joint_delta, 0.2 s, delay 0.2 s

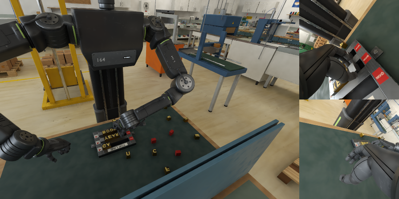R joints 57 74 -108 106 109 -53 -115, 251 -304 929, 0 0 -100, -62 78 0, 37, tips 12 15 104, 20 65 106, 6 64 105, -8 34 55, -18 33 50. L joints 47 16 -103 95 86 -68 -109, 201 -24 890, -3 -19 -98, 100 -3 -2, 19, tips 13 -22 105, 20 -54 105, 6 -54 105, -9 -36 47, -18 -35 43. Torso joints 923. Base. Camera 751 -171 1474, -73 42 -54, 46 88 5

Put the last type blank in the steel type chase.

Rt500500500i500500500m500500500l500500500 L505503502511501496507504t500502500i500497500m500497500r500501500l500500500 B500500500
